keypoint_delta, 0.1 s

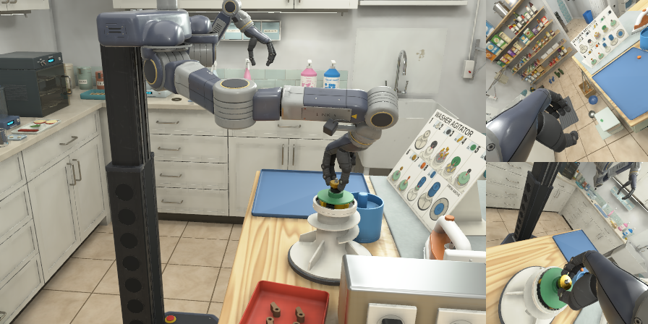R 225 414 1004, 0 100 0, -37 0 93, 23, tips 15 29 124, 24 67 125, 6 67 125, -10 40 62, -21 40 56. L 69 229 1783, 0 100 0, -99 0 11, 40, tips 15 -19 124, 21 -74 125, 4 -75 125, -12 -75 122, -27 -77 109. Base. Camera 635, 0 34 94, 100 0 0

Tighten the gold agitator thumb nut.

R500500500485501511512501487t501509498i499492498m500494499r500500497l500500498 L500500500495500500504500499t500500500i500501500m500499500r500500500l500500500 B500500500
